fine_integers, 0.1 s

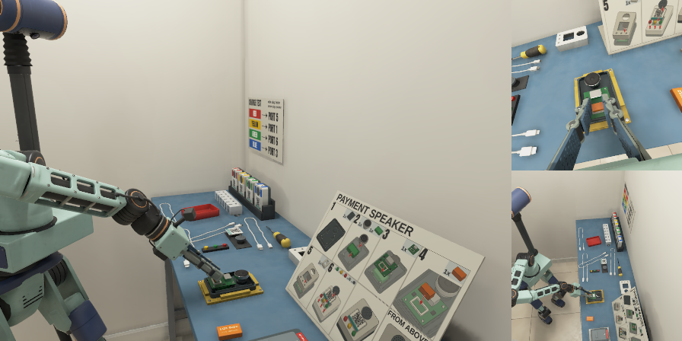R 521 120 881, 54 44 -72, 63 -77 0, 23. Base. Camera 898 -672 1348, -30 93 -22, 95 31 0
52139,11998,88090,-25391,-9096,-10321,2279,0,0,0

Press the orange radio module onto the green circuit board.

52220,12124,87588,-25394,-9092,-10325,0,1,-4,0
